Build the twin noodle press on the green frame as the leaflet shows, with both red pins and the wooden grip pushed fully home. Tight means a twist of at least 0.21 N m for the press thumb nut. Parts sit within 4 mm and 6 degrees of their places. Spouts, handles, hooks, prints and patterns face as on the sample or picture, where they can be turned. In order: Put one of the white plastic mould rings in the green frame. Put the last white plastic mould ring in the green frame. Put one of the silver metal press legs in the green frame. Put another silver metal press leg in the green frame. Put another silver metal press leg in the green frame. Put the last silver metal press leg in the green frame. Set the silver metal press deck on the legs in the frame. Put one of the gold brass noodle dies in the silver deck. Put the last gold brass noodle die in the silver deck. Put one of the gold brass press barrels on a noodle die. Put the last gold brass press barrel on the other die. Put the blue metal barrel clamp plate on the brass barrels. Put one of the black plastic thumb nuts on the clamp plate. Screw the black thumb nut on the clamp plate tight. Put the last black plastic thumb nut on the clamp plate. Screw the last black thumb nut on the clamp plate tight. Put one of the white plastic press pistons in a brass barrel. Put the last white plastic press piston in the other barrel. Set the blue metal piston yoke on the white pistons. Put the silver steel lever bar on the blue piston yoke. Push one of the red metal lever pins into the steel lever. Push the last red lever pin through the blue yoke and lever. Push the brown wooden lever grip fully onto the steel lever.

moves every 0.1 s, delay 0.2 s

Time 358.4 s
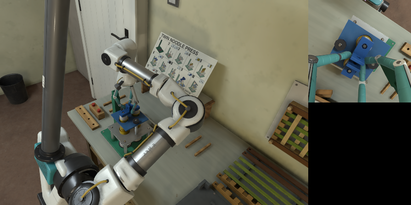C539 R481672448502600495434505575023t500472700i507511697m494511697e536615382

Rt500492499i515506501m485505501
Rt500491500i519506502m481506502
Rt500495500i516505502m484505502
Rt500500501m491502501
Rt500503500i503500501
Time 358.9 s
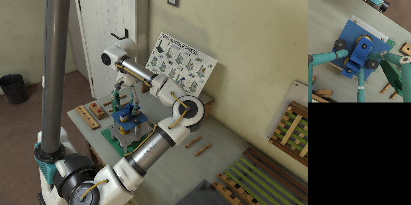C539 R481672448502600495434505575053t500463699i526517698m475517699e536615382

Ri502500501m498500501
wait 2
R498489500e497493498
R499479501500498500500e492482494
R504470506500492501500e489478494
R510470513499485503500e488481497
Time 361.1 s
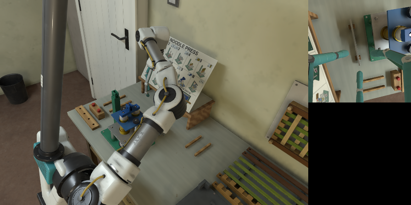C539 R509673481492599490401491493056t500465699i530518700m471517700e523621398

R503550504502477504500e512531505
R501553502502477505500e513533503
R500554501502477505500e512535503
R499554500502477505500e511536502
R499553500502478504500e509536502
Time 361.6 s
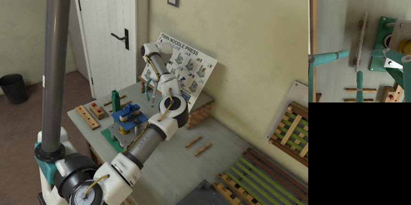C539 R511692484489599489408486463056t500465699i530518700m471517700e527631400

R499544500502482504500e506530503
R499532500502487503500
R498518500501492502500
hold
hold
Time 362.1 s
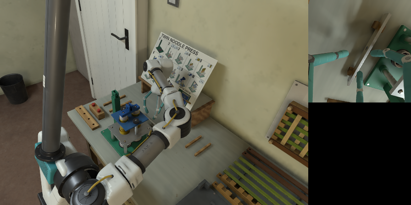C539 R511713484485598488425481437056t500465699i530518700m471517700e532644400

hold
hold
Rt500503502i511506501m489506501
Rt500505501
Rt500506501i511506501m489506501
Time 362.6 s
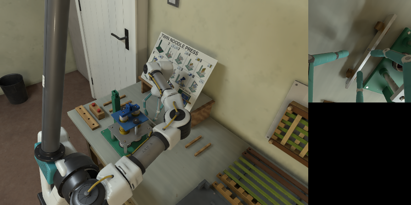C539 R511714484485598488426481435057t500466700i530518700m470518700e531645400

Rt500508500i511506500m490505500
Rt500508500i511506500m491505499
Rt500508500i511506500m492504499
Rt500509499i510506499m494503499
Rt500509499i509505499
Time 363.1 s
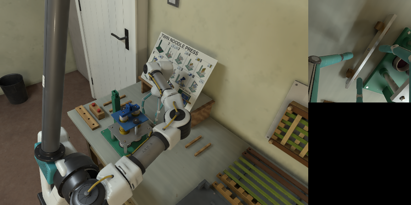C539 R511714484485598488426481435078t500477701i550529701m452527700e531645400

Rt500509499i505503499
Rt500508499m500501500
Rt500509498
Rt500508498
hold
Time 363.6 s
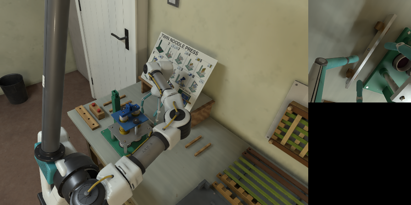C539 R511714484485598488426481436079t500492699i560534700m448530700e531645400

hold
R499508499500499499500
R498516499500498499500
R498521499
R498521500500498500500
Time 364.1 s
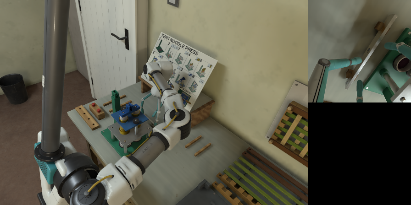C539 R511716483486598488426481435074t500499698i560534700m448530700e532645400

R499519500
R499516500
R498511500
hold
Rm499500500
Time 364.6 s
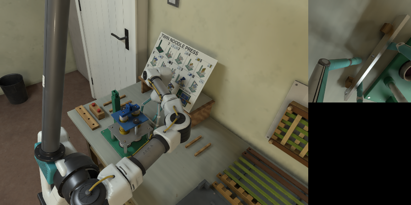C539 R511724483486598487428481434074t500499698i560534700m448530700e532650401

R499499500m497500499
Rm496499499
Rm495499499
Rt500521490i498499500m495499500
Rm494500500
Rt500519490m494500501
Rt500516489
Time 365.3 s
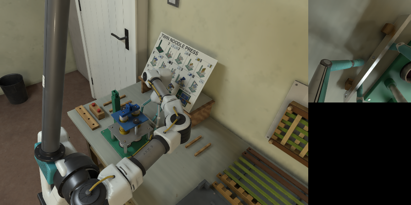C539 R511725483486598487428481433082t500515690i559534700m448530699e532651401

Rt500519487i500497499
Ri500495499m495498500
Ri500492499m496496499
Ri500489500m496494499
R496498499500500500500i501487501m496492499
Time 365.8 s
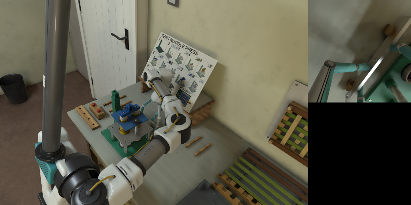C539 R511725484486598488428481434087t500520687i558536699m447532700e532651401

hold
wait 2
R498494501e496496504
R500488503
R500476503
R498464501501500499500i499498501m500496501
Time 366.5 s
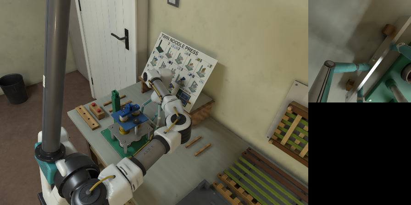C539 R511725484486598488427481434086t500519687i559535699m448532699e532650401

R497449498503500496500i499497500m502494501
R494437494504500494500i499495500m504490501e501464490
R490429490505500493500i499490500m505485500e502459485
R485428486506500493500i499486500m506481500e502456482
R480430481506500492500i499482500m506478499e502459480
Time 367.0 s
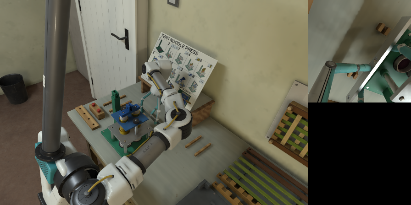C539 R511710484489599491427486433091t500522686i558538699m447535700e532642399

R476432477506500492500e500458479
R471435472505500492500e499461478
R467439468505500493500i499498501m501499500e498461477
R464444464505500493500e496461476
R462447462506500493500i499496501m502496500
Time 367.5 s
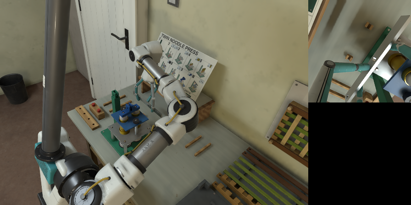C539 R504682477500600501426501433086t500519687i558534699m447531700e534623390

R459452460506500492500i498490501m502489500
R458457460506500492500i498485500m503483500
R464473466505500492500i497481499m505479499e493474480
R474490475504500493500
R485500485503501496500i500497500m501495501
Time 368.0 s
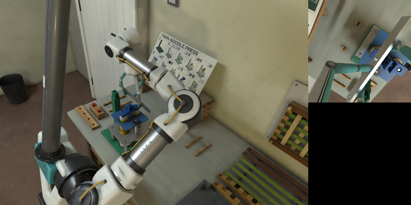C539 R490660461512599511427516434091t500522685i558537700m447535699e532607379

Ri500497501m501493501
R497499498500500500500i500495501m502489501
R498498500i499489502m503483501
Ri499484501m504479500
Ri498480500m506478499
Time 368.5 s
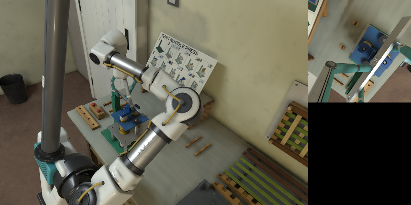C539 R484659454518597516428524435092t500523685i559539699m447535700e531602375

R498499501499500500500
R499501503499500499500
R499503504
R499505503499500499500
R499505501
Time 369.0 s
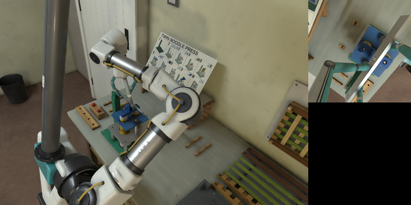C539 R484659455518597515428523435086t500520686i559534700m447531700e530602376

R498504499
R497503498
R495501497499500501500
R496501498496500504500
R498503500491500510500
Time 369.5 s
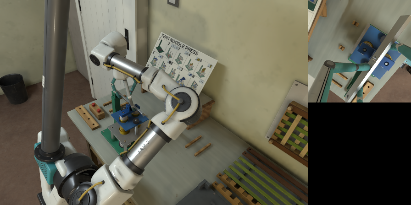C539 R484661455519597514428523434086t500519686i559534700m447531700e530603377

R501504503488500514500
R503505504486501517500e507521513
R504505504485500518500e506522514
R504506504485500518500
R503506504488500514500
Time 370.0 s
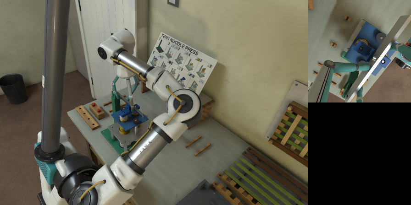C539 R484664454503600500426502433086t500519687i559534700m447531700e532610381

R503506504493500509500
R501503503
Ri499500500m501499500
R500500501i499500499m501498499
Rm501495499
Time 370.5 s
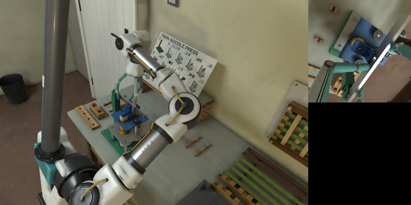C539 R484666455487598487427482434086t500519687i559533700m447531700e533615385

Ri498492499m502488499
Ri498487500m503483500
Ri498482501m504479501
R498502500
R498506500
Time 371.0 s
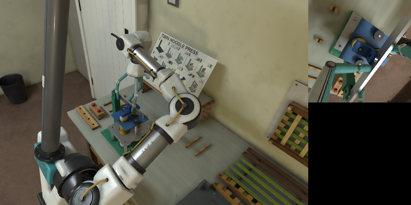C539 R484667455487598487427482434091t500523685i558539698m447535699e534616385

R498509501
R498508502
R498507502
R498505502i500499501m501497500
R498503502i500498501m501494500
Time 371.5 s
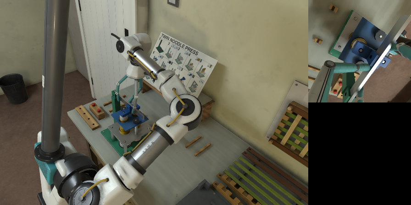C539 R484669455487598487427482434087t500520686i558535699m447533700e534617385

Ri499496501m502491499
Ri498489500m502485499
Ri497484500m503480499
Ri497481499m504479499
hold
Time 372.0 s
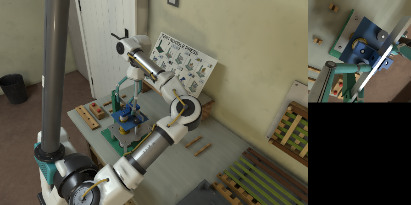C539 R484671456487598487427482434091t500522685i559538699m447535699e534618385

Rt500480510i508507500m488508499
Rt500480510i507509500m485510498
Rt500479510i507511499m482513497
R499500500t500491505i506505500m492505500
Rt500501501i504498501m501497502
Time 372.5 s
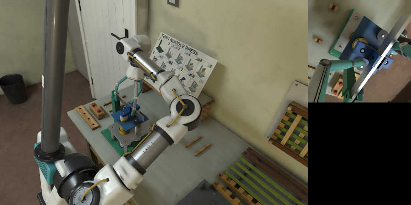C539 R484671456487598487427482434092t500503695i565542699m435541698e534618386

Rt500505499i502496501m506493503
Rt500505497i500496500m505494501
hold
R498499500t500501499
hold
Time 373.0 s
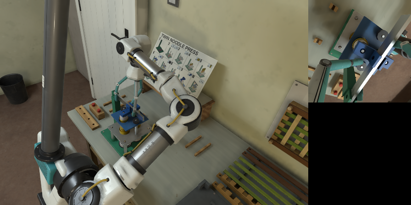C539 R484671456487598487427482434093t500503695i569541700m436538699e534618386

hold
R497490499e497493499
R497480498
R496473498
R496473498
R497481499
R498489500
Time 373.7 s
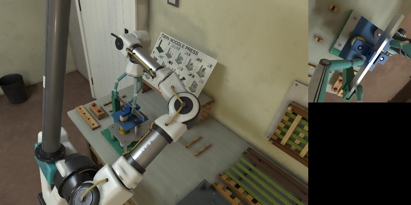C539 R483664455487598487427482434093t500504695i570541699m436537699e532614385

hold
hold
hold
R501494505500500499500t500475504i498498500m504498500e494492499
R505487511501500499500i493495500m508495500e487484502
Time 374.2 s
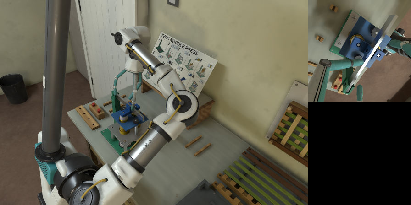C539 R483662455487598487427482434093t500504695i570541699m436537699e531613385

R509477521502500498500t500482503i489494500m512493501e480482507
R512472527502500498500i489494500m511493501e476486513
R513476527502500497500i489494500m511493500e475487515
R510484522i489494500m510494500e478488509
R506491513i489494500m510494500
